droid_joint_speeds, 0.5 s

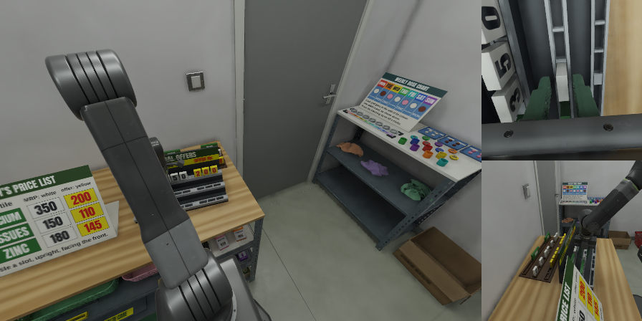R joints -13 43 95 0 42 -70, 527 38 89, 0 0 -100, -99 13 0, 26. Torso joints 540. Base. Camera -91 -34 733, 68 -31 -66, -41 -91 0

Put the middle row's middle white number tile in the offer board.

[0.00, -0.09, -0.01, 0.00, 0.10, 0.00, 0.77, 0.000, 0.000, 0.000, 0.000]
